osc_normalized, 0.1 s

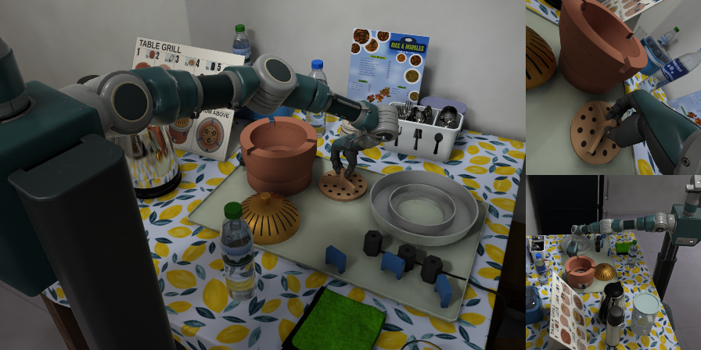R -49 -742 62, 0 -1 -100, 97 -25 0, 11, tips 15 33 124, 23 59 125, 7 60 125, -10 40 64, -21 39 58. Base. Camera -560 183 845, 53 -60 -60, -77 -63 -4

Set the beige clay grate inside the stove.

[0.000, 0.002, 0.025, 0.000, 0.000, 0.000, 1.00, 0.001, 0.015, -0.008, -0.001, -0.012, -0.005, -0.002, -0.010, -0.006, 0.000, 0.000, -0.008, 0.002, 0.000, -0.007, 0.000, 0.000, 0.000]
